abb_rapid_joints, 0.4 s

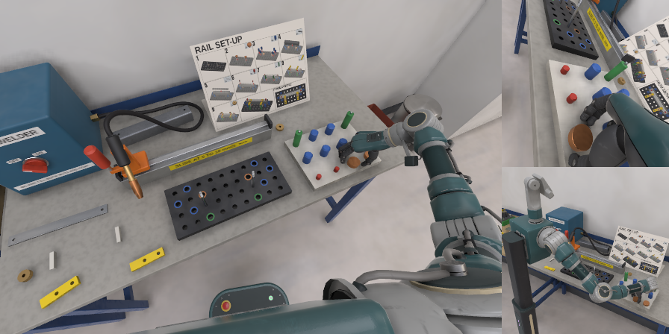R joints 16 46 -3 63 82 -81 -87, 478 -422 37, 0 -1 -100, 42 91 -1, 51, tips 15 13 124, 24 80 125, 7 80 125, -10 40 66, -21 39 60. Torso joints 845. Base. Head -9 59. Camera 119 -16 701, 50 -7 -86, -15 -99 0
MoveAbsJ [16.4,46.4,-3.2,63.0,82.0,-81.2,-86.6], vmax, fine, tool0;
g_MoveTo 51.3;
Set_thumb [15.3,13.5,124.3];
Set_index [23.6,79.9,125.4];
Set_middle [6.8,79.6,125.0];
Set_ring [-9.9,40.1,65.9];
Set_little [-21.5,39.1,59.8];
Set_torso [845.4];
Set_base [0.0,0.0,0.0];
Set_head [-8.6,59.3];

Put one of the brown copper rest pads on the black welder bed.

MoveAbsJ [16.0,46.7,-3.0,63.5,82.2,-81.3,-86.5], vmax, fine, tool0;
g_MoveTo 37.8;
Set_thumb [15.4,20.4,124.3];
Set_index [23.6,72.4,125.4];
Set_middle [6.8,71.8,125.0];
Set_ring [-10.0,40.2,66.2];
Set_little [-21.1,38.5,59.8];
Set_base [-0.2,0.1,0.0];
